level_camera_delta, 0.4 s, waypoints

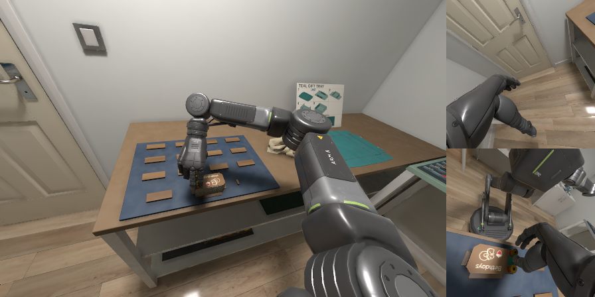R -39 377 316, 0 100 0, -4 0 -100, 20, tips 15 29 124, 24 65 125, 6 64 125, -10 41 66, -21 39 59. L -554 181 -104, 0 100 0, 61 0 -80, 96, tips 15 12 123, 21 -106 124, 4 -106 125, -13 -107 122, -28 -104 102. Base. Head -38 30. Camera 470, 7 61 79, 99 -11 0

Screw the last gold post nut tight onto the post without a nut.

R499506499500391500499t500500500i500499500m500500500r500500500l500500500 L500501499500500500500
